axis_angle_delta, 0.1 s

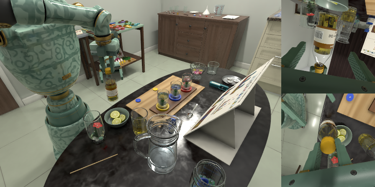R 473 10 983, -1 -1 -100, 95 31 -2, 29. L 433 67 893, 67 -73 -15, 74 67 0, 92. Base. Camera 931 -473 1300, -42 70 -58, 87 49 -5

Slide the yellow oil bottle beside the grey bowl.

right position: 0.4 0.6 0.3; rotation: 0.33 -0.33 -0.88 1.3; gripper: 0.0
left position: 0.0 0.0 0.0; rotation: 0.93 0.03 -0.37 0.1; gripper: 9.1
base: 0.0 0.0 0.0
